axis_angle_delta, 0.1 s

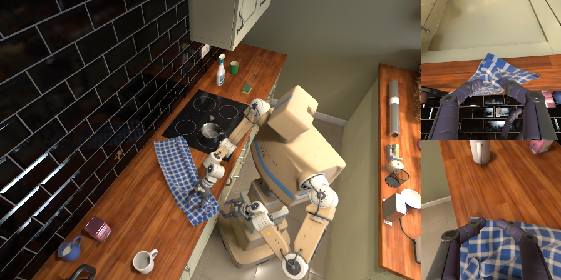R 514 14 1020, 62 25 -74, 37 -93 0, 15, tips 0 -16 146, 0 16 147. L 349 61 962, 48 -54 -69, 74 67 0, 26, tips 0 22 146, 0 -21 146. Camera 625 515 2165, -24 -60 -77, -94 34 3

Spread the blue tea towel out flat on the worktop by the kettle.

right position: 0.0 0.3 -0.6; rotation: -0.34 0.94 0.01 0.8; gripper: 2.4; thumb: 0.0 -0.8 0.0; index: 0.0 0.8 0.0
left position: -0.1 0.1 -0.2; rotation: -0.72 0.37 0.59 2.6; gripper: 3.5; thumb: 0.0 0.8 0.0; index: 0.0 -0.9 0.0
